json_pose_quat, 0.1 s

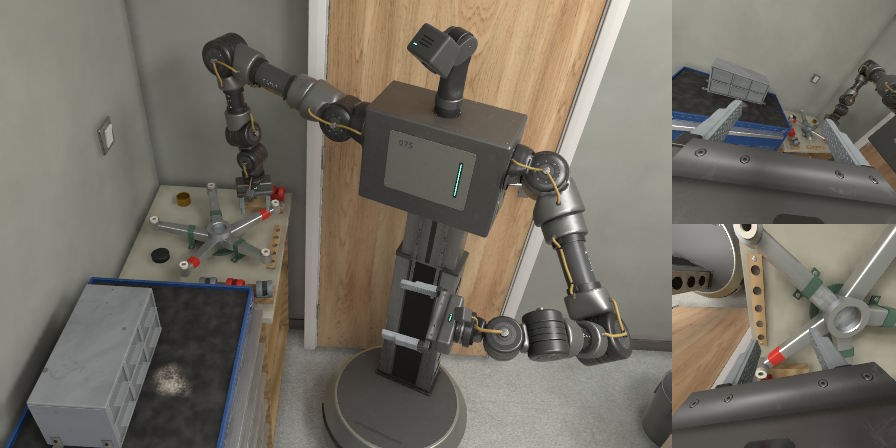R 59 -561 161, -3 -2 -100, 63 -78 0, 68. L 518 86 482, 7 -100 -7, -97 -8 23, 110. Base. Camera 1289 293 1360, -70 -32 -64, -45 89 4
{"right": {"position": [0.059, -0.561, 0.161], "rotation": [0.006, 0.943, 0.334, -0.017], "gripper": 0.068}, "left": {"position": [0.518, 0.086, 0.482], "rotation": [0.519, 0.589, -0.433, 0.442], "gripper": 0.110}, "base": [0.000, 0.000, 0.000]}

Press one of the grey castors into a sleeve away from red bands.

{"right": {"position": [0.120, -0.560, 0.164], "rotation": [-0.014, 0.947, 0.317, 0.038]}}
